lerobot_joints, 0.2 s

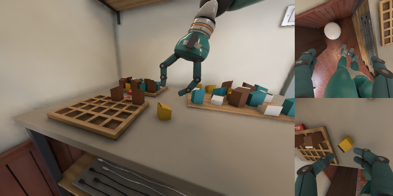R joints 104 101 -84 128 -71 55 10, 416 -241 907, 12 38 -92, -79 -53 -32, 46, tips 0 -32 145, 12 31 147, -12 31 146. L joints 126 91 -60 136 -51 100 11, 300 220 1073, 1 0 -100, 38 -93 0, 126, tips 0 75 145, 12 -74 147, -12 -74 147. Torso joints 408. Base. Head -26 20. Camera 183 -41 978, 85 -41 -34, -44 -90 0
{"right_j1.pos": 104.5, "right_j2.pos": 100.8, "right_j3.pos": -84.5, "right_j4.pos": 128.3, "right_j5.pos": -71.4, "right_j6.pos": 55.3, "right_j7.pos": 9.7, "right_grip.pos": 36, "right_thumb_x.pos": 0.0, "right_thumb_y.pos": -31.8, "right_thumb_z.pos": 145.0, "right_index_x.pos": 11.5, "right_index_y.pos": 31.2, "right_index_z.pos": 147.1, "right_middle_x.pos": -11.5, "right_middle_y.pos": 31.3, "right_middle_z.pos": 146.3, "left_j1.pos": 126.1, "left_j2.pos": 91.2, "left_j3.pos": -59.8, "left_j4.pos": 135.6, "left_j5.pos": -50.9, "left_j6.pos": 100.1, "left_j7.pos": 11.1, "left_grip.pos": 100, "left_thumb_x.pos": 0.0, "left_thumb_y.pos": 75.1, "left_thumb_z.pos": 145.4, "left_index_x.pos": 11.5, "left_index_y.pos": -74.0, "left_index_z.pos": 146.6, "left_middle_x.pos": -11.5, "left_middle_y.pos": -74.0, "left_middle_z.pos": 146.6, "t1.pos": 408.2, "forward.pos": 0.0, "left.pos": 0.0, "turn_left.pos": 0.0, "pan.pos": -25.9, "tilt.pos": 20.0}

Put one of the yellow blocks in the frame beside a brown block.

{"right_j1.pos": 106.9, "right_j2.pos": 92.6, "right_j3.pos": -83.5, "right_j4.pos": 127.5, "right_j5.pos": -78.0, "right_j6.pos": 65.0, "right_j7.pos": 5.7, "right_grip.pos": 37, "right_thumb_x.pos": 0.0, "right_thumb_y.pos": -32.1, "right_thumb_z.pos": 145.1, "right_index_x.pos": 11.5, "right_index_y.pos": 31.0, "right_index_z.pos": 147.2, "right_middle_x.pos": -11.5, "right_middle_y.pos": 31.5, "right_middle_z.pos": 146.2, "left_j1.pos": 126.1, "left_j2.pos": 91.2, "left_j3.pos": -59.8, "left_j4.pos": 135.5, "left_j5.pos": -50.8, "left_j6.pos": 100.2, "left_j7.pos": 11.1, "left_grip.pos": 100, "left_thumb_x.pos": 0.0, "left_thumb_y.pos": 75.1, "left_thumb_z.pos": 145.4, "left_index_x.pos": 11.5, "left_index_y.pos": -74.0, "left_index_z.pos": 146.6, "left_middle_x.pos": -11.5, "left_middle_y.pos": -74.0, "left_middle_z.pos": 146.6, "t1.pos": 408.2, "forward.pos": -0.1, "left.pos": -0.1, "turn_left.pos": 0.0, "pan.pos": -25.9, "tilt.pos": 19.9}
